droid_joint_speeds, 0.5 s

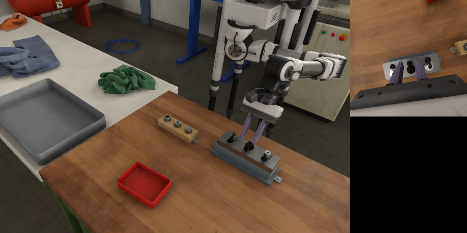R joints -100 92 73 118 88 81 -20, 643 272 129, 41 -1 -91, 0 -100 0, 28. Torso joints 579. Base. Camera 1250 453 679, -61 -48 -63, -63 77 2

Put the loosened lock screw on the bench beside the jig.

[-0.02, -0.08, 0.13, 0.04, 0.13, -0.08, 0.00, 0.80, 0.000, 0.000, 0.000, 0.000]
